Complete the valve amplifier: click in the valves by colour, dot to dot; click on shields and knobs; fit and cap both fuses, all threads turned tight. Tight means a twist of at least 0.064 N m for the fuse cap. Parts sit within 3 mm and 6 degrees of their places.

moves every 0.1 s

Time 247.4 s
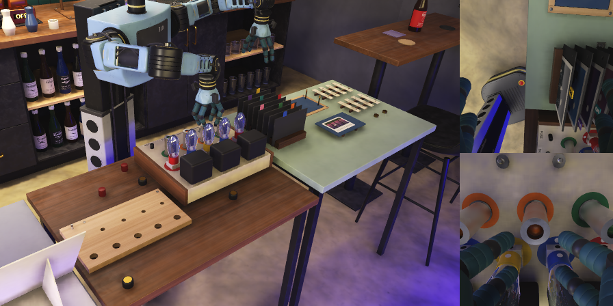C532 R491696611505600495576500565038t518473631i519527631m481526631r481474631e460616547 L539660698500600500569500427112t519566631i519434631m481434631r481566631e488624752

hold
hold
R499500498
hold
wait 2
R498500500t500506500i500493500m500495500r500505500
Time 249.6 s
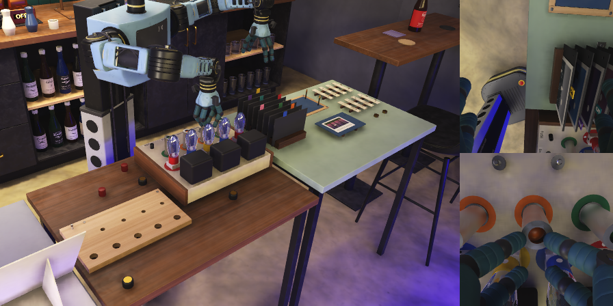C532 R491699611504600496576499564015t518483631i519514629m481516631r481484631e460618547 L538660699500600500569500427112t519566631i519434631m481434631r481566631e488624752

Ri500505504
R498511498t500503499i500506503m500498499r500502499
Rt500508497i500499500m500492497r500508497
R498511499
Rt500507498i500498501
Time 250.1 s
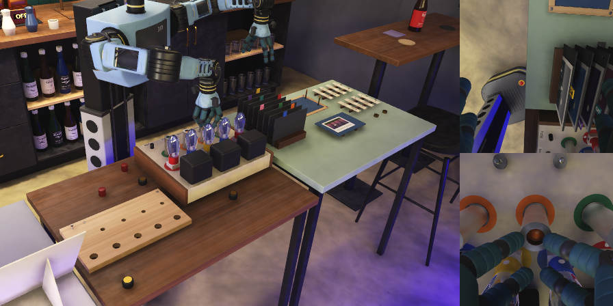C532 R491699610504600496576499564015t518482630i519513627m481510629r481490628e460618546 L538660698500600500569500427112t519566631i519434631m481434631r481566631e488624752

hold
R498504499r500501500
R498493499
R498488499e500491502
R498488500e500490502
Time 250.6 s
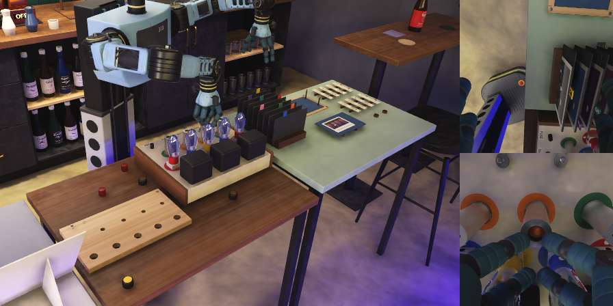C532 R491698610504600495576500565009t518487629i519513629m481508628r481492628e460618547 L539660698500600500569500427112t519566631i519434631m481434631r481566631e488624752

Rt500495502i500505503m500510503r500490503
Rt500494502
hold
Rm500504501
R500498500t500494500i500506500m500506500r500494500
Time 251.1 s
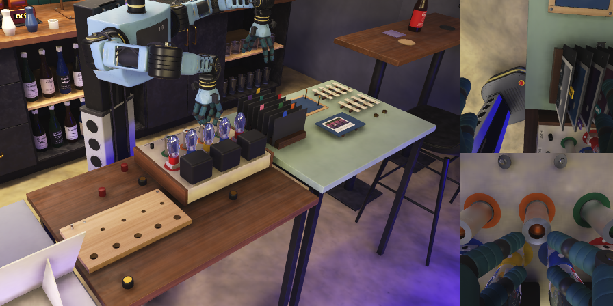C532 R491696610504600495576501565018t518482631i519517631m481518631r481482631e460616547 L539660698500600500569500427112t519566631i519434631m481434631r481566631e488624752

R504486506500503499500t500488500i500513500m500512500r500488500
R509472511500507499500
R516455512499517499500i500508500
R522444507499526499500
R527445491498535499500e499475510
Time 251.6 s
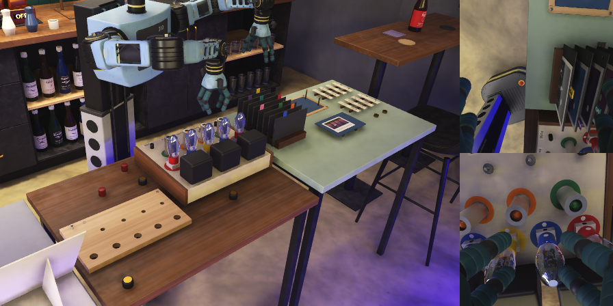C532 R497680614504600493588500547042t518470631i519529631m481529631r481471631e461611550 L539660698500600500569500427112t519566631i519434631m481434631r481566631e488624752

R529452475497541499500e495477504
R529462461497545499500e492483498
R528471453497547499500e493488496
R528478450497547500500e495493497
R527484448497547501500e497496498
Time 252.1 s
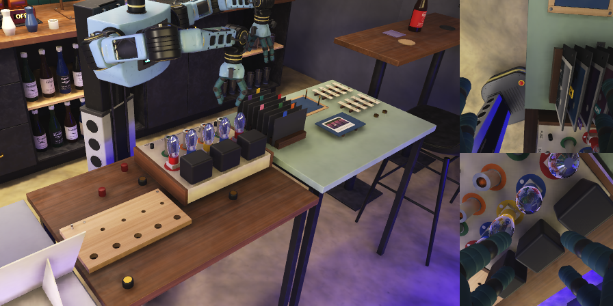C532 R511666597497599488598501482043t518470631i519530631m481529631r481471631e458604550 L539660698500600500569500427112t519566631i519434631m481434631r481566631e488624752

R527489447496547501500
R526495446496547501500
R524503446496547501500
R521511445497547502500
R517522448497547502500
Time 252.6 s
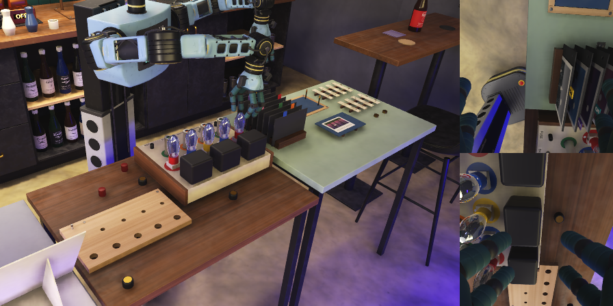C532 R522666575486598490563501423043t518470631i519530631m481529631r481471631e459606550 L539660698500600500569500427112t519566631i519434631m481434631r481566631e488624752

R513531451497547502500e509523503
R507541457498547502500e508526501
R502547462498546503500e506528501
R497552469499546503500e504531498
R494555474499546503500e502532497
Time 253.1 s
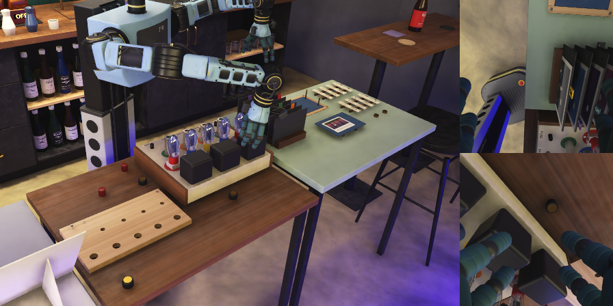C532 R525684559477597501499501400043t518470631i519530631m481529631r481471631e462617550 L539660698500600500569500427112t519566631i519434631m481434631r481566631e488624752

R490557479500547502500
R487558483500547502500
R484562486501547503500
R481566489501545503500
R480564492501536502500
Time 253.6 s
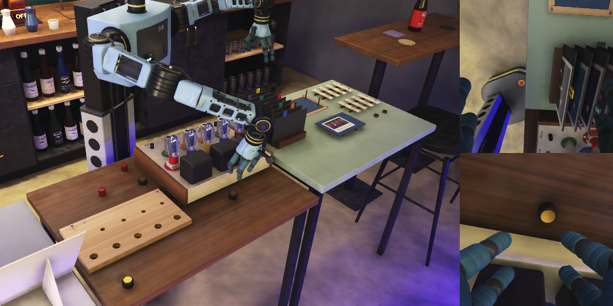C532 R520711552479596518436500423043t518470631i519530631m481530631r481471631e460631546 L539660698500600500569500427112t519566631i519434631m481434631r481566631e487624752

R481556495500526501500e490525492
R486537497500514500500
hold
hold
R498501500
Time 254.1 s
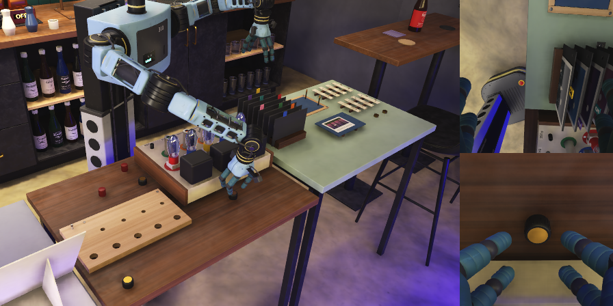C532 R517723551482596521424500435043t518470631i519530631m481530631r481471631e457638543 L539660698500600500569500427112t519566631i519434631m481434631r481566631e488624752

hold
hold
R496502503
R493506506
R492511507
R493515506
